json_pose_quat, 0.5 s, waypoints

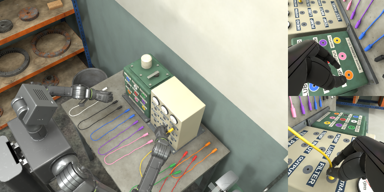R 566 -209 208, 79 2 -61, -2 100 0, 0, tips 14 31 105, 15 46 106, 5 38 54, -8 36 48, -18 35 43. L 471 197 147, 68 32 -67, -42 91 0, 8, tips 13 -24 105, 13 -54 105, 5 -36 62, -8 -34 56, -18 -32 50. Base. Camera 74 -689 1464, 35 47 -81, 80 -60 -1
{"right": {"position": [0.566, -0.209, 0.208], "rotation": [0.440, -0.007, 0.898, 0.005], "gripper": 0.000, "thumb": [0.014, 0.031, 0.105], "index": [0.015, 0.046, 0.106], "middle": [0.005, 0.038, 0.054], "ring": [-0.008, 0.036, 0.048], "little": [-0.018, 0.035, 0.043]}, "left": {"position": [0.471, 0.197, 0.147], "rotation": [0.398, -0.196, 0.892, 0.090], "gripper": 0.008, "thumb": [0.013, -0.024, 0.105], "index": [0.013, -0.054, 0.105], "middle": [0.005, -0.036, 0.062], "ring": [-0.008, -0.034, 0.056], "little": [-0.018, -0.032, 0.050]}, "base": [0.000, 0.000, 0.000]}

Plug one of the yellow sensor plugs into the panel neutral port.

{"right": {"position": [0.581, -0.209, 0.206], "rotation": [0.475, -0.008, 0.880, 0.005], "thumb": [0.014, 0.042, 0.102], "index": [0.016, 0.035, 0.102], "middle": [0.005, 0.038, 0.053]}, "left": {"position": [0.472, 0.197, 0.147], "thumb": [0.013, -0.025, 0.104], "ring": [-0.009, -0.034, 0.056]}, "base": [0.000, 0.000, 0.001]}
